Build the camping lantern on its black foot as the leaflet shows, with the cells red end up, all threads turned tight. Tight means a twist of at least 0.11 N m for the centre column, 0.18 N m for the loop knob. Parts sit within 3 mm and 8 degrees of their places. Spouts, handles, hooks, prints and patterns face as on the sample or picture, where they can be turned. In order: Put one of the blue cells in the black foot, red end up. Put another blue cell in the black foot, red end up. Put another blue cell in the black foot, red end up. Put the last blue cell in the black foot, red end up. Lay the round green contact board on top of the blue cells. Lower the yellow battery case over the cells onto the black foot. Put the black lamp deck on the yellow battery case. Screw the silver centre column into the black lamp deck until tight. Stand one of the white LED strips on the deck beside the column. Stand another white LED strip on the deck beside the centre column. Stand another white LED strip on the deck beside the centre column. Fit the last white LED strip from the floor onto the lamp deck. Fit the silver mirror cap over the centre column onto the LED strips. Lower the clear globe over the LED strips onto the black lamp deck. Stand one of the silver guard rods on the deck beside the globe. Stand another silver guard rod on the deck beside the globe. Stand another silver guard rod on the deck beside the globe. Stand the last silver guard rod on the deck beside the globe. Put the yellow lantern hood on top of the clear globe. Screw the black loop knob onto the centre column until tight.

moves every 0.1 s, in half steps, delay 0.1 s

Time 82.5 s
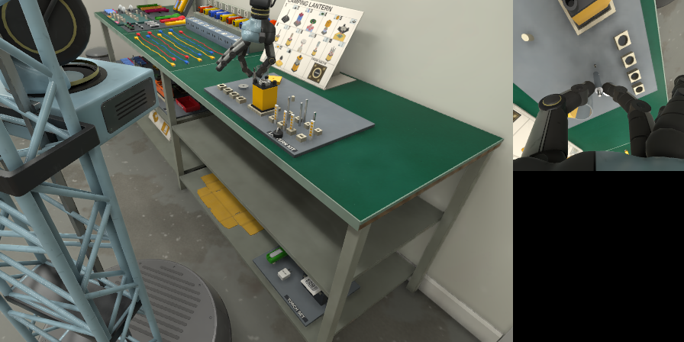C537 R497599530492600500400492494010t500482676i530625657m500516679r470625657e487450447

R500498500t500519490i500493506m500469483r500493506
R500486500t500522489i500493506m500466481r500493506
R500472500t500523489i500492506m500466481r500492506
R500466498t500522490i500492506r500492506
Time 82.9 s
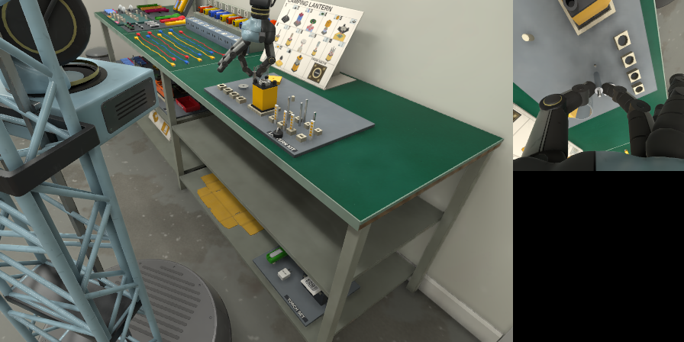C537 R497598530492600500400492494007t500484675i530618662m500514677r470618662e487449446

R500470500i500492506r500492506
R500482500i500492505r500492505
Ri500492505r500492505
Ri500492505r500493504
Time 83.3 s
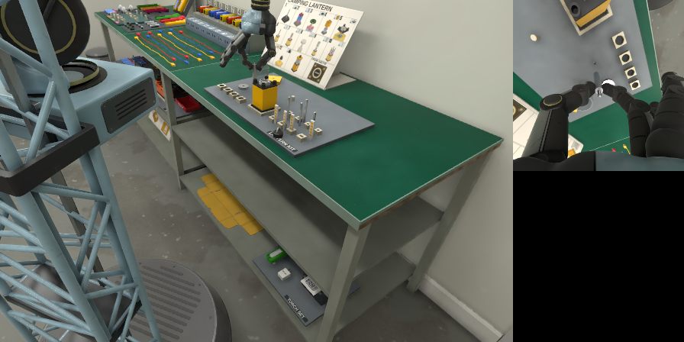C537 R497593530492600500400492494007t500484675i530608669m500514677r470608670e486447445

Ri500492505r500493504
R500498500i500492504r500494503
R500486500502498500500r500495503
R500470498502494500500r500496502
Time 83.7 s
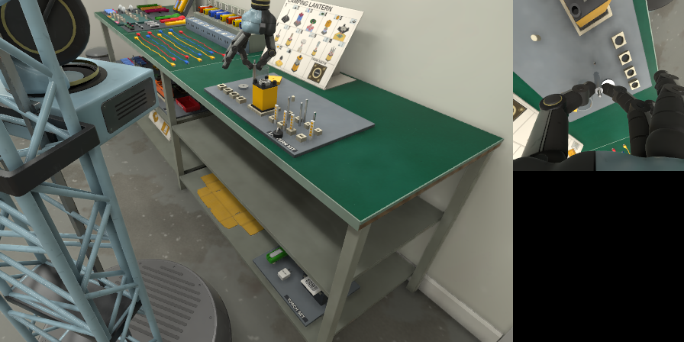C537 R497592530492600500401492494007t500484675i530599675m500514677r470601674e486446444

R503452488500484500500i500497501r500496502
R504440478498470500500r500498501
R510434457500448502500
R517436433500432502500r500498500
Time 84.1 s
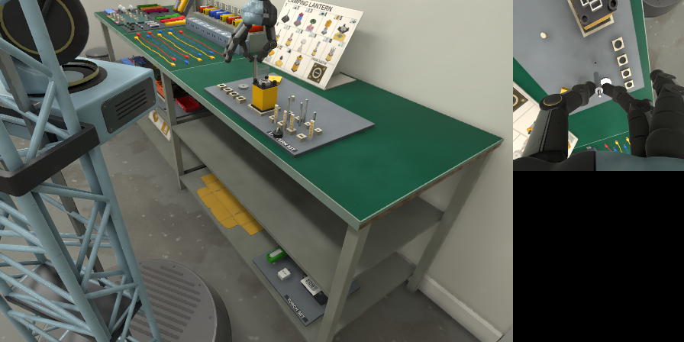C537 R498582527493600499403493478007t500484675i530595676m500514677r470597676e485441436

R523444412500422500500
R522456404498418500500
R519468407498422500500
R518482419498430502500
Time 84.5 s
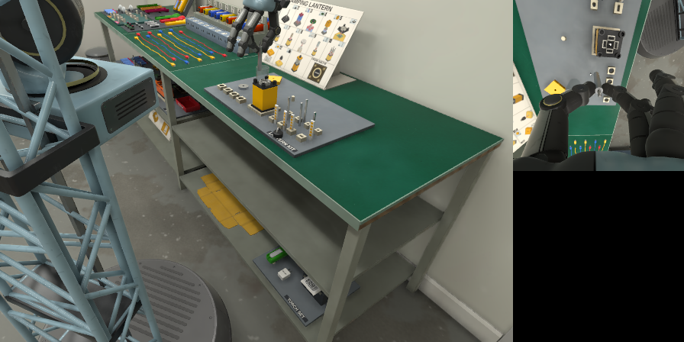C537 R503571509495600495429493430007t500484675i530595676m500514677r470595676e486434419

R514496439498438502500
R511508455498448502500e527512454
R507518473498464500500e535522467
R503520486500480500500e534524481
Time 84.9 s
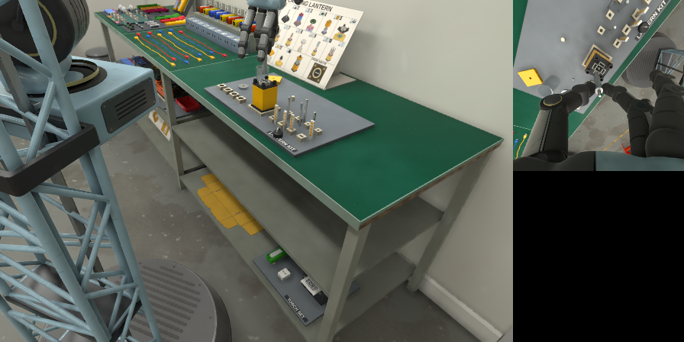C537 R506571497497600493464492407007t500484675i530595676m500514677r470595676e490435409

R500514498500490500500e519514494
hold
R500500500
hold
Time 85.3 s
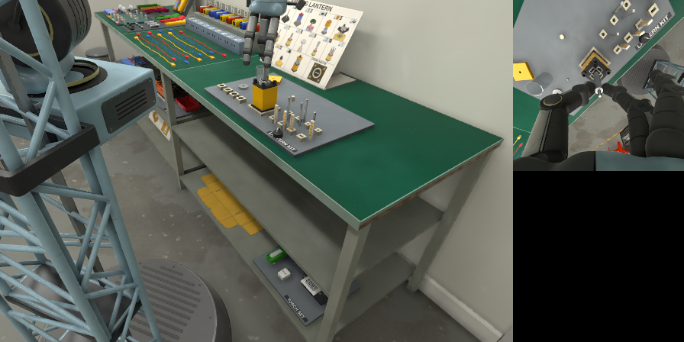C537 R506573496498600493471492405007t500484675i530595676m500514677r470595676e493437408

hold
R500502500e506506497
R500504500e515512493
R500508500e519516492
R500510500e519516494
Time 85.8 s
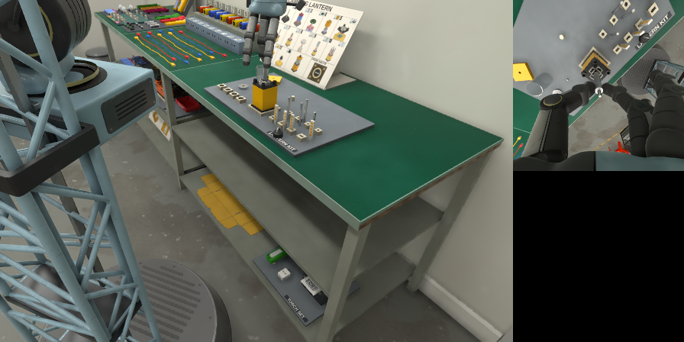C537 R506574496498600493470492405007t500484675i530595676m500514677r470595676e495439407

R498512500e514514497
R500512500
hold
hold
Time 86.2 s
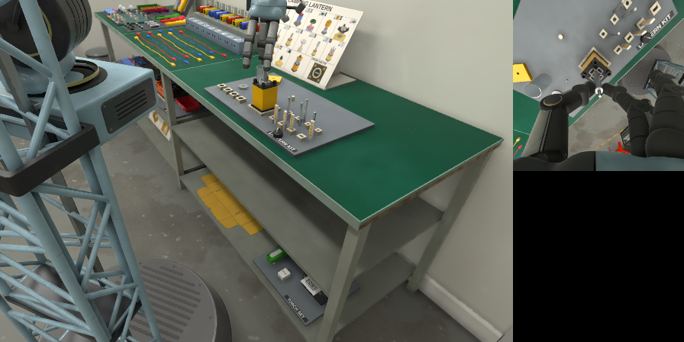C537 R506577496498600493470492405007t500484675i530595676m500514677r470595676e497441407

hold
R500502500500524500500
R500502500500550500500
R500502498500580500500
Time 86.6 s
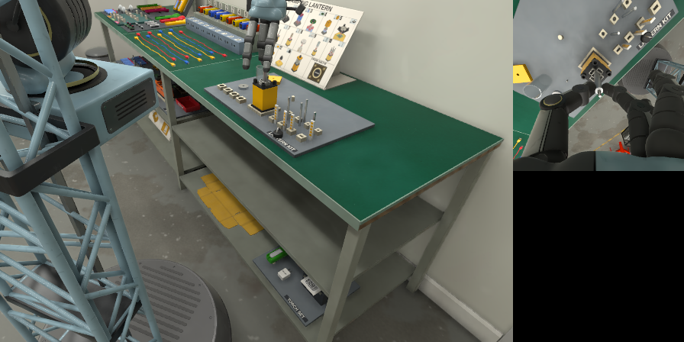C537 R506577496497600493460492409007t500484675i530595676m500514677r470595676e496440408

R502502498500600500500
R502502498500610500500
R500502498500610500500
R500502498500610500500
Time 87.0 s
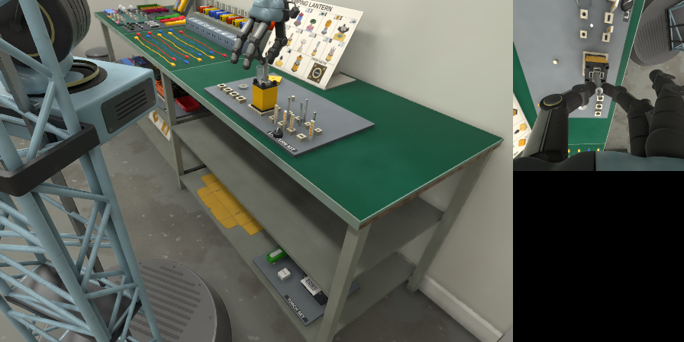C537 R506577496493600497411492456007t500484675i530595676m500514677r470595676e489434411

R500502498500612500500
R500502498500610500500
R500502498500608500500
R500502498500604500500
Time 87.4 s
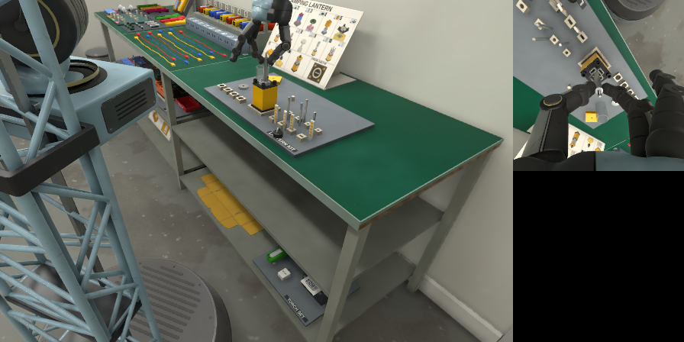C537 R506577496492600503406492532007t500484675i530595676m500514677r470595676e480428415

R498502498500602500500
R498502498500600500500
R498502498500598500500
R498502500500598500500
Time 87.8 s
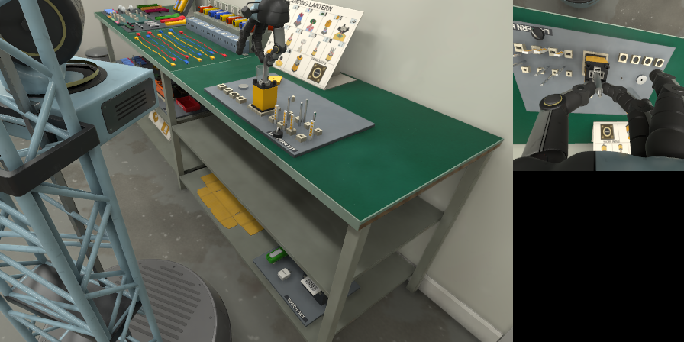C537 R506577495496600508452491587007t500484675i530595676m500514677r470595676e470424420

R498502500500596500500
R498502500500594500500
R498502500500592500500
R498502500500592500500
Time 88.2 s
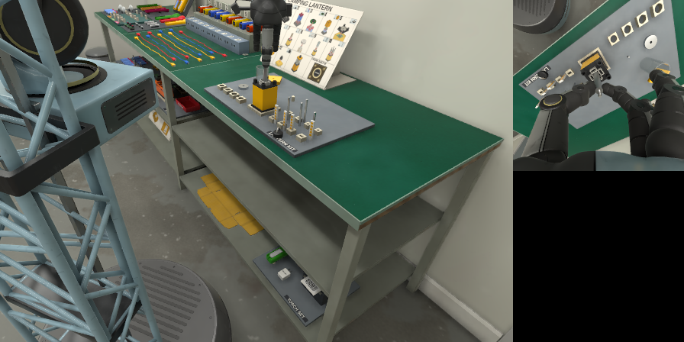C537 R506577495501600509518491598007t500484675i530595676m500514677r470595676e461421426

R498502500498592500500e463496532
R498502500498592500500
R498502502500592500500
R498502502500592500500
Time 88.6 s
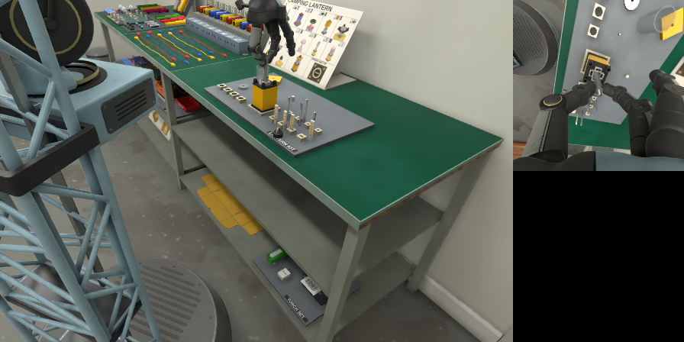C537 R506577495506600507574491566007t500484675i530595676m500514677r470595676e453420433

R498502502498592500500
R500502502498592500500
R498502502498594500500
R500502502500596500500
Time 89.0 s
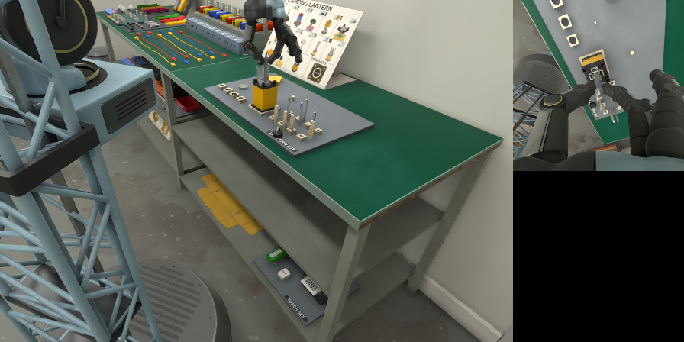C537 R506577496508600502599492506007t500484675i530595676m500514677r470595676e445421441

R500502502500596500500
R500502502498598500500
R500502502498600500500
R500502502498602500500
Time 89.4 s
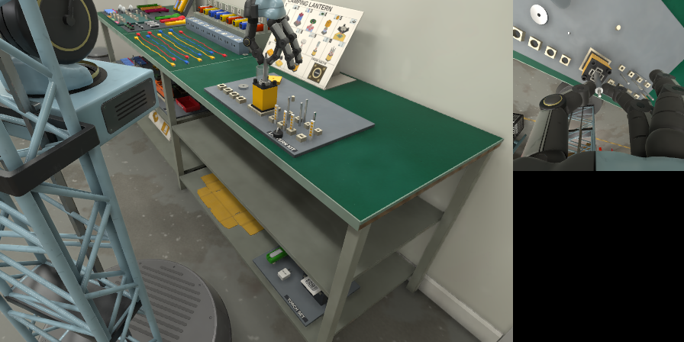C537 R506577496507600496580492440007t500484675i530595676m500514677r470595676e439424450

R500502500500604500500
R502502500500608500500
R502502500498610500500
R502502500498610500500e484522537
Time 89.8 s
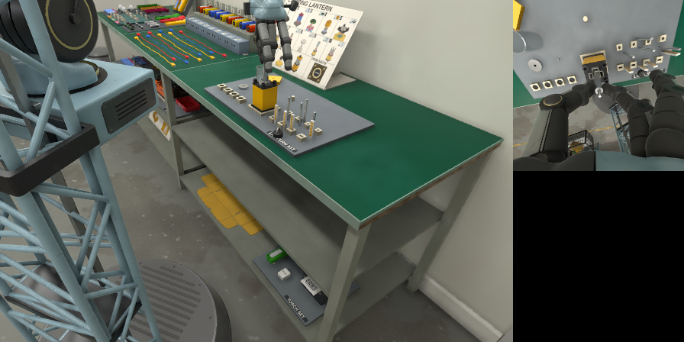C537 R506577496502600493517492402007t500484675i530595676m500514677r470595676e434428458

R502502500500610500500
R502502498500610500500
R502502500500610500500
R502502500500596500500
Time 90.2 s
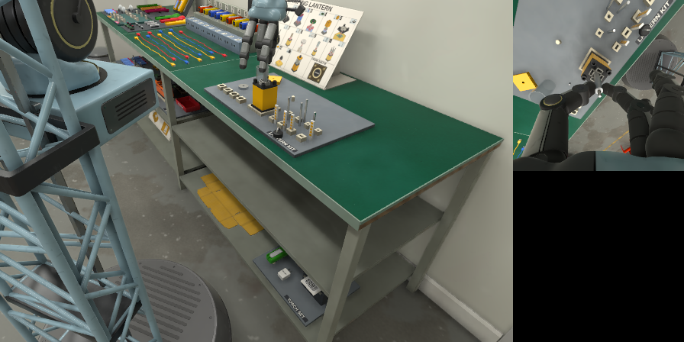C537 R506577496496600493442492419007t500484675i530595676m500514677r470595676e430432464

R500502498500576500500e476524536
R500502500500548500500e475522534
hold
R500502498500504500500
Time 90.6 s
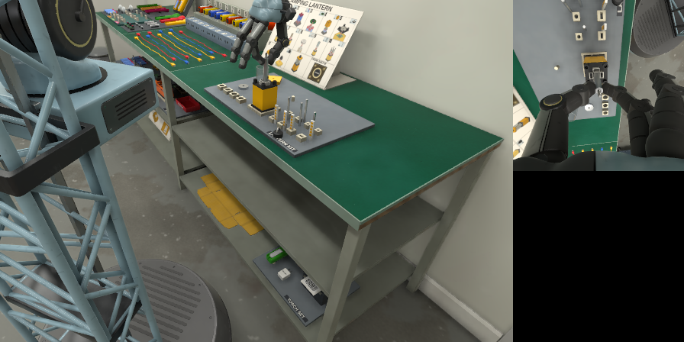C537 R506577496493600496411492455007t500484675i530595676m500514677r470595676e426436470

hold
Rt500521490m500467483r500499501
R500502500t500510496m500483493
Rt500499500m500499500r500500499e493510509
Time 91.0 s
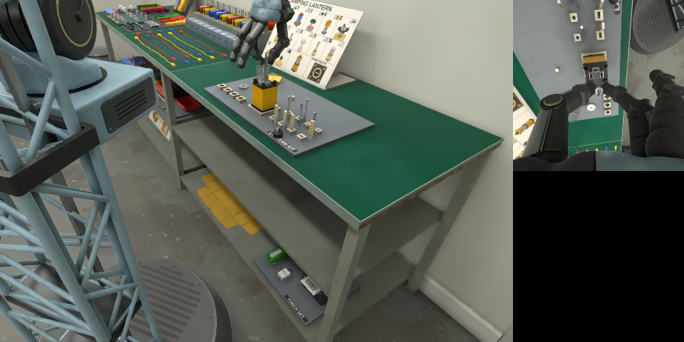C537 R506577496493600496411492456007t500484675i530595676m500514677r470595676e426436470

Rm500501500r500500499
Rt500499500
Rr500501500
Rt500499500m500501500
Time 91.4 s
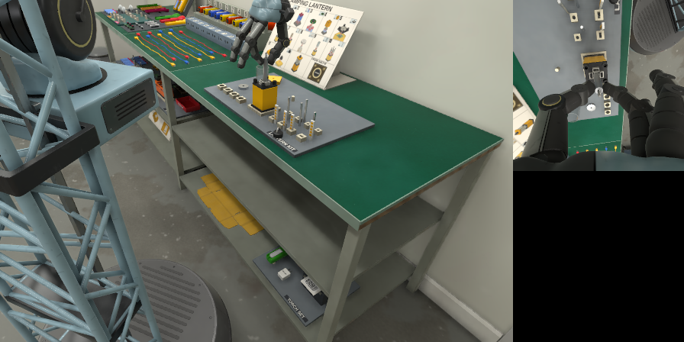C537 R506577496493600496411492456011t500482675i530595676m500517678r470595675e424437471

Rt500495500i500504498m500504500r500504499
R500500500t500493500i500515492m500505500r500516492
Ri500520489r500520489
Rt500497500i500519488m500502500r500519488
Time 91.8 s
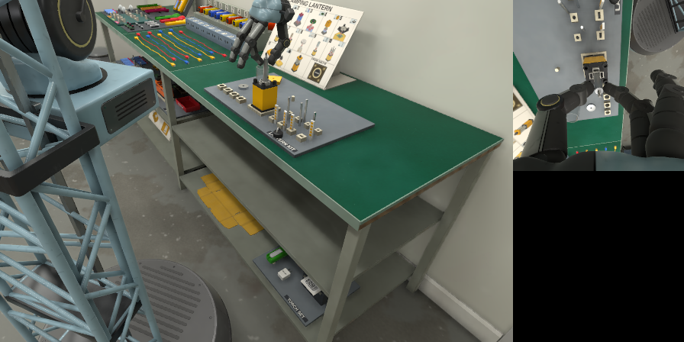C537 R506577496493600496411492456019t500478676i530603672m500520678r470604672e425437471

Ri500515489r500514489e495504508
Ri500510492r500510492e491508513
Ri500507494
Rr500504497
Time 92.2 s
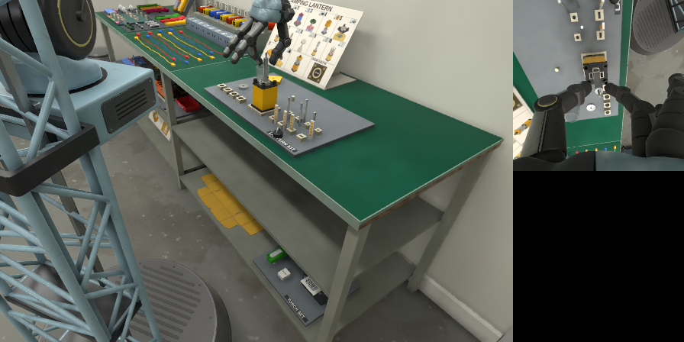C537 R506577496493600496411492456022t500476676i530621660m500522678r470623659e423438472

R500498500500484500500i500502498
R500500500500462500500
R498500500500434500500e521480474
R500500498500408500500
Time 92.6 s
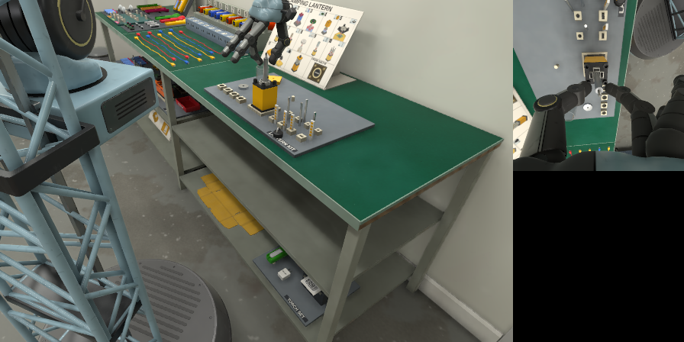C537 R506577496494600495420492440022t500476676i530624657m500522678r470625657e425436470

R500496498500392500500
R498498500500388500500
R498498502502390500500
R500498500502392500500
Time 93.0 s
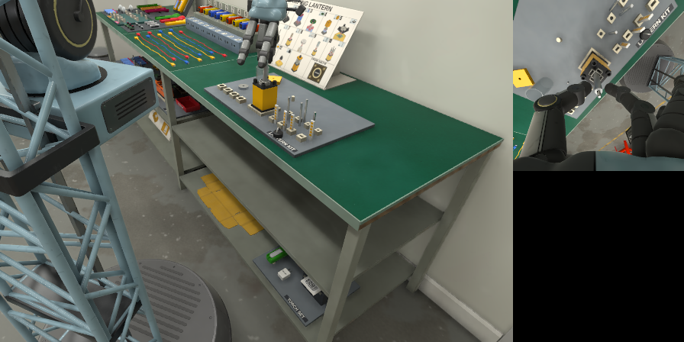C537 R506577496499600492484492402022t500476676i530624657m500522678r470625657e430430462

R500498498500394500500
R496498500500394500500
R498498500500394500500
R500498498500396500500
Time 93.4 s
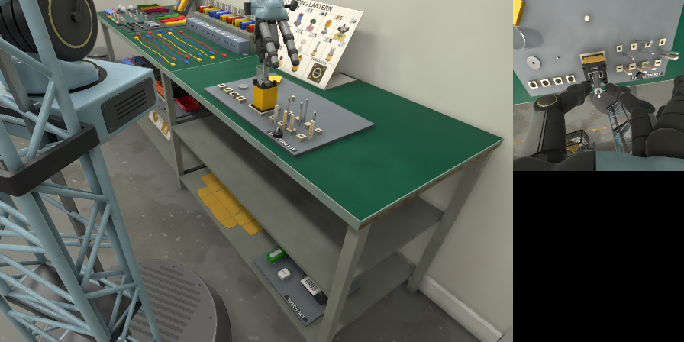C537 R506577496505600494557492418022t500476676i530624657m500522678r470625657e435426454

R500500498500398500500
R498500498500400500500
R500498500502402500500
R500500498502402502500
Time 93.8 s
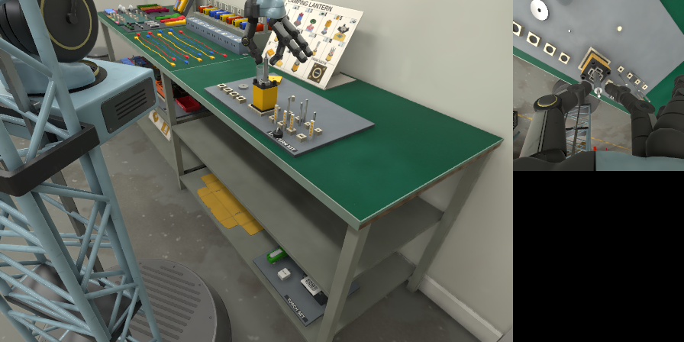C537 R506577496508600498597492478022t500476676i530624657m500522678r470625657e441422446

R500500498500404502500
R500500500500406500500
R500498500500408500500
R500500498500410500500
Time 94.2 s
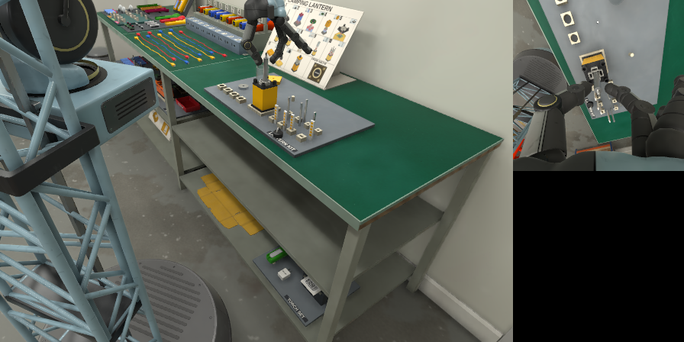C537 R506577496507600504589492545022t500476676i530624657m500522678r470625657e448421438

R502500498502410500500
R500500500502408502500
R500500500500408502500
R502500498500408500500
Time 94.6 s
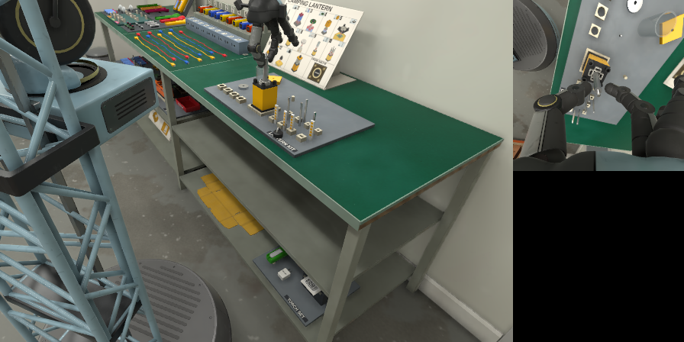C537 R506576496504600507543492590022t500476676i530624657m500522678r470625657e456421431

R500500500500406500500
R500500498500406500500
R502500500500404502500
R502500500500404502500
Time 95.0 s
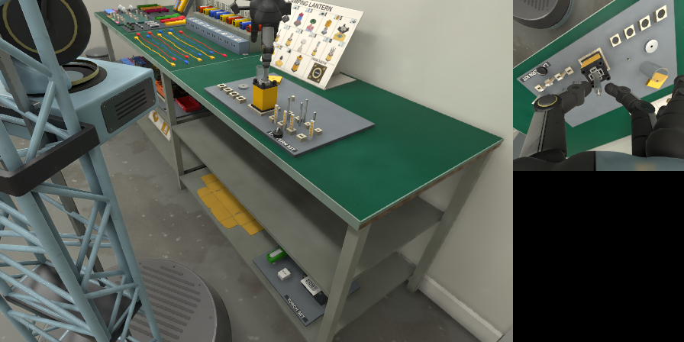C537 R506577496499600508478492597022t500476676i530624657m500522678r470625657e464422425

R502500500500402502500e550518467
R500500500502400500500
R500500500502398500500
R500500500500396500500
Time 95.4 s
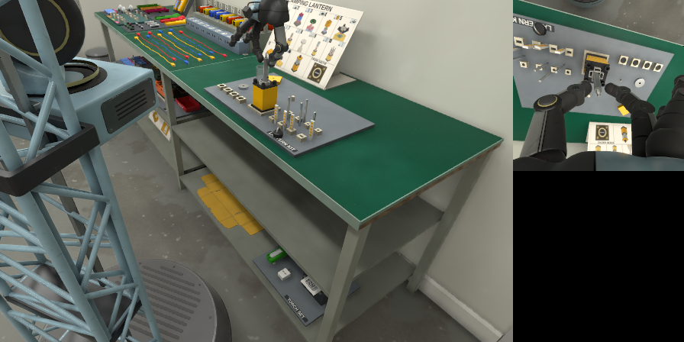C537 R506576496494600505419492559022t500476676i530624657m500522678r470625657e474426419

R500502502500394500500
R502500502500394500500
R500500500500394500500
R498500500500392500500
